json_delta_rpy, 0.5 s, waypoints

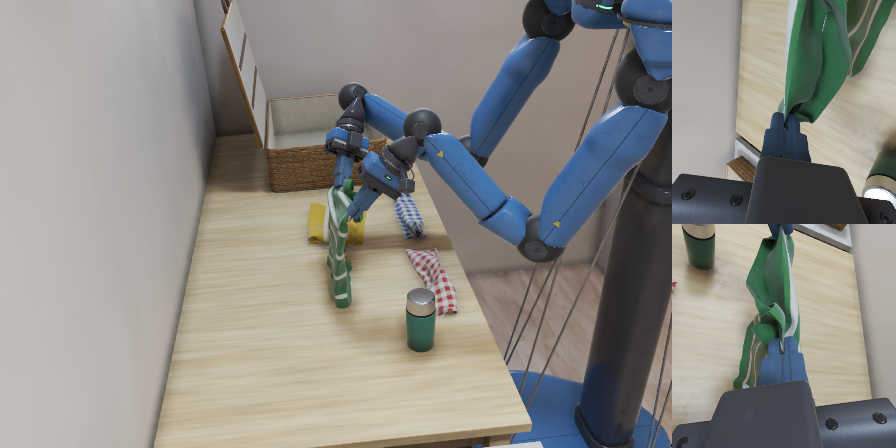R 563 -146 258, 24 72 -64, 85 15 50, 3. L 550 6 270, 63 -1 -77, -77 1 -63, 3. Base. Camera 656 1140 926, -5 -86 -52, -99 9 -6

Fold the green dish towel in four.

{"right": {"position": {"x": -31.3, "y": -0.9, "z": 28.8}, "rotation": {"roll": 11.3, "pitch": 6.4, "yaw": -0.6}, "grip": 0.00}, "left": {"position": {"x": -32.1, "y": 1.2, "z": 25.4}, "rotation": {"roll": 0.1, "pitch": -2.9, "yaw": -0.1}, "grip": 0.06}, "base": {"forward": 0.0, "left": -0.1, "turn_left": 0.0}}
